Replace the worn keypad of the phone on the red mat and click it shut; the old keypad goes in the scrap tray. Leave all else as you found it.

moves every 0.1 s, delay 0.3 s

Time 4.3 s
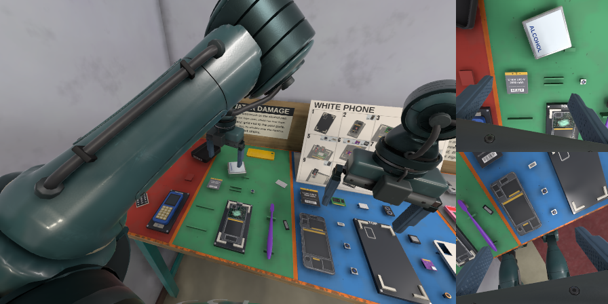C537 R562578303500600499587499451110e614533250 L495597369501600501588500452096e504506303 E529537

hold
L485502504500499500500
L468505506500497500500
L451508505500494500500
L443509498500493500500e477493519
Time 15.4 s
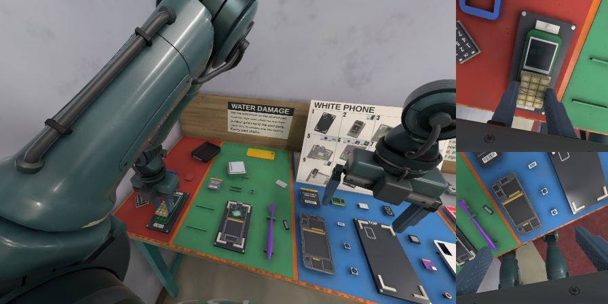C537 R562578303500600499587499451110e614533251 L450612333499600501598501478033e492500312 E529537

L517500560500483500500e504525514
L518500561501483500500e499525517
L518501561501483500500e496527519
L518501560501483500500e492529521
L517501560501483500500e487531523
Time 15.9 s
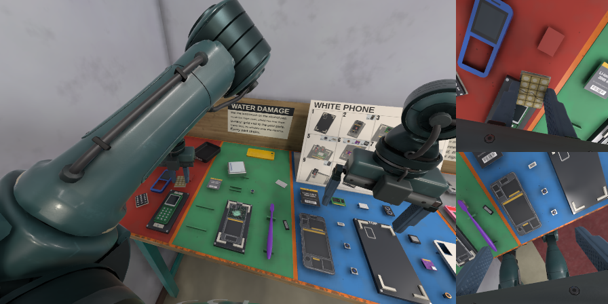C537 R562578303500600499587499451110e614533250 L458611361499600499600501503033e497509314 E529537

L517500560501483500500e482533524
L516500556501485499500e477532523
L515500551501486499500e471532523
L512500543501488499500e467530522
L510501534501491500500e466526518
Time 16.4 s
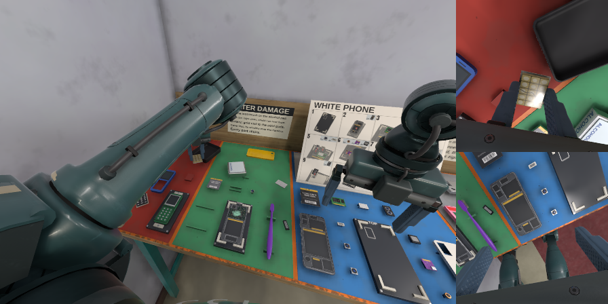C537 R562578303500600499587499451110e614533250 L467611392499600499595502533033e492526325 E529537

L506501522501494500500e474520512
L503500510501497499500
hold
hold
L500501501
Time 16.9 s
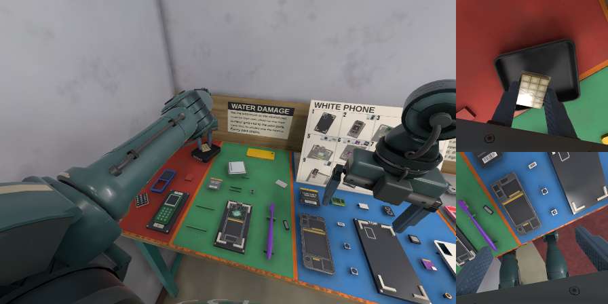C537 R562578303500600499587499451110e614533250 L472612409499600499588501548033e476540335 E529537

L498509502
L497518503
L497521503
L499519502
L500512501
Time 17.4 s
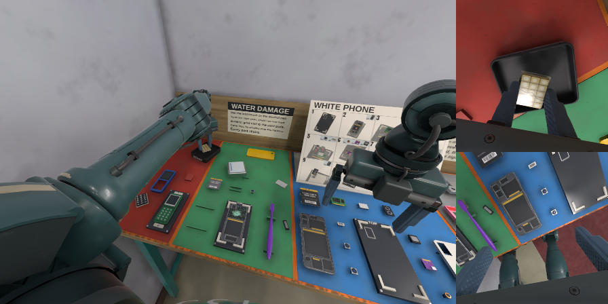C537 R562578303500600499587499451110e614533250 L471614410499600500588501548033e475542336 E529537

L500507500
L500503500
L500502500500500501510
L500501500500500501509
hold
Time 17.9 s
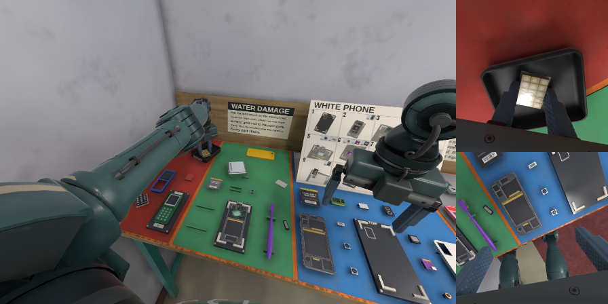C537 R562578303500600499587499451110e614533250 L471621410500600500588500548033e471549337 E529537

hold
hold
hold
L500487499
L498475497
L492475488
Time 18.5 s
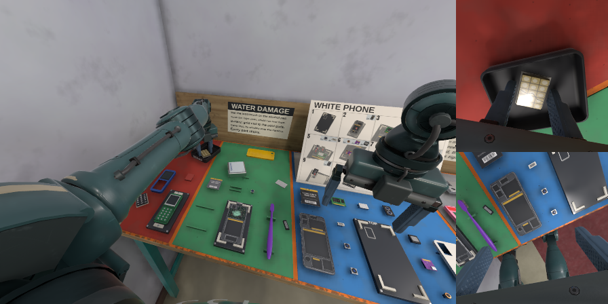C537 R562578303500600499587499451110e614533250 L471621410499600500588501548042e471549337 E529537

L483486478e526467490
L476494468e526465486
L471498460499500500500
L466499454
L463500451e511471487
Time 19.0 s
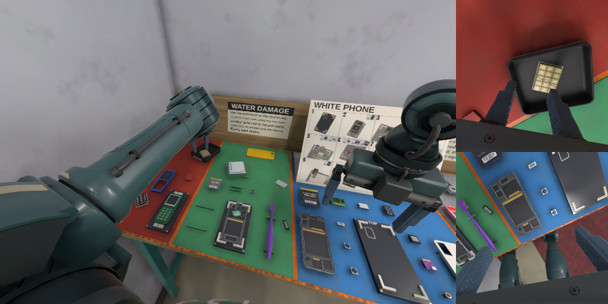C537 R562578303500600499587499451110e614533250 L466612404499600500588501548042e480538334 E529537

L462500450500499500505
L462500449
L462500449499500500500
L462500449e488478498
L462500450
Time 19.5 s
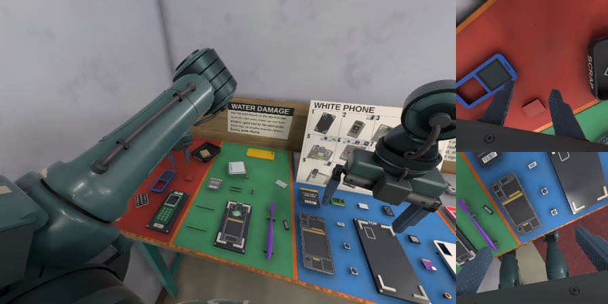C537 R562578303500600499587499451110e614533250 L448612380499600501588500548047e488522327 E529537

L463500451500500499500
L468500457
L476500467
L486500480e488493501
L494500491
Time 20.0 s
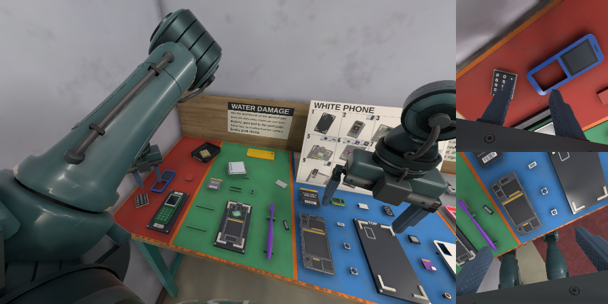C537 R562578303500600499587499451110e614534250 L429612354500600501588500548047e482511326 E529537

hold
hold
hold
hold
L499510501
L499520501500501500500
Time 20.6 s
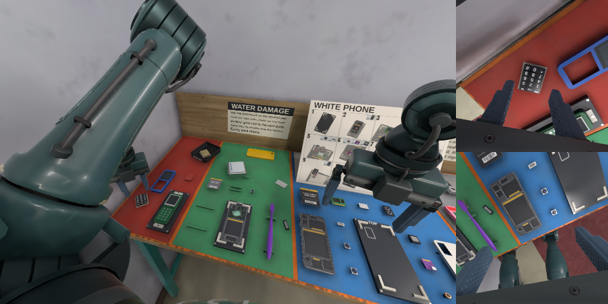C537 R562578303500600499587499451110e614533250 L424612346500600500588500548047e476507326 E529537

L499523500
L500518500
L500512500
L501507500
hold
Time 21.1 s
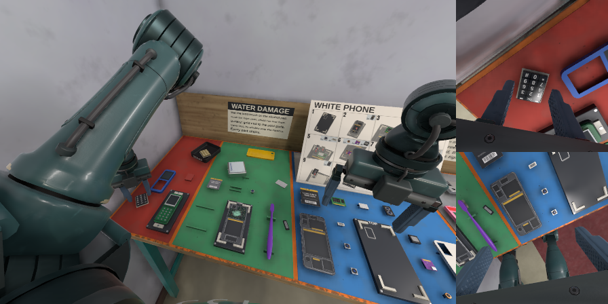C537 R562578303500600499587499451110e614533250 L424619346500600500588500547047e475511329 E529537

L500501500
L499500500500500500483
hold
L500500500
hold
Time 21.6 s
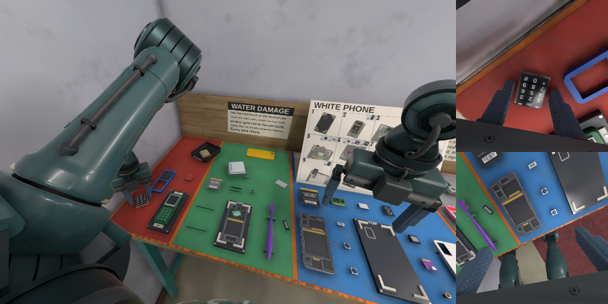C537 R562578303500600499587499451110e614533250 L424622346500600500588500547047e474513330 E529537

hold
L500500500500500500495
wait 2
L500487500
L502475499500498500500e507483489
L508476495500491500500
L514486490500483500500
